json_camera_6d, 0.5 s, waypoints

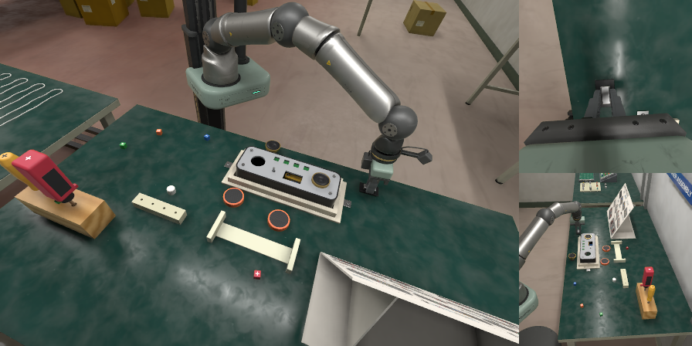R 329 39 703, 7 68 73, -32 70 -63, 17. Base. Camera 550, 6 -65 -76
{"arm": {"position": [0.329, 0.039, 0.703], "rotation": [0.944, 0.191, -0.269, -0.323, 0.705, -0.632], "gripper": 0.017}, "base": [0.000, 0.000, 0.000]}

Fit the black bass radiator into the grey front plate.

{"arm": {"position": [0.328, 0.025, 0.686], "rotation": [0.944, 0.191, -0.268, -0.322, 0.706, -0.631], "gripper": 0.000}, "base": [0.000, 0.000, 0.000]}
